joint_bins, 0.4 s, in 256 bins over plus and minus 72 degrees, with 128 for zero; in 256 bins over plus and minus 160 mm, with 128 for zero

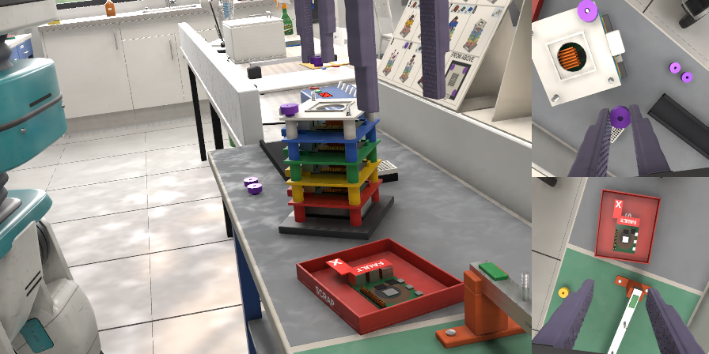R joints 105 29 -101 55 103 -95 90, 601 -265 249, 0 0 -100, 91 42 0, 64. L joints 93 25 -79 76 91 -103 111, 532 135 238, -1 0 -100, -86 51 1, 23. Torso joints 385. Base. Camera 510 -901 379, -7 95 -30, 99 4 -11

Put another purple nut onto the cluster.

128 128 128 128 128 128 128 127 130 101 125 85 123 131 177 0 128 128 128 128
